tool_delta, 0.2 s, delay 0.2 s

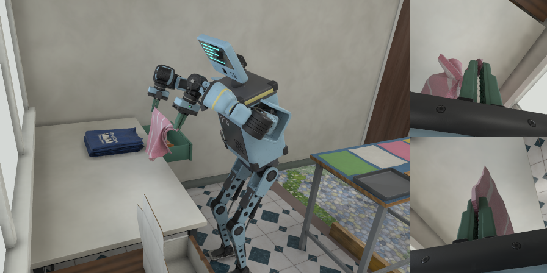R -252 625 1746, -25 96 -15, 95 27 18, 3. L -90 546 1325, -37 91 -17, -72 -40 -57, 6. Base. Camera 1769, 2 40 91, 100 -6 0

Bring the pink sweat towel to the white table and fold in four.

R529491472505496478498 L518461531507501522501 B500500500
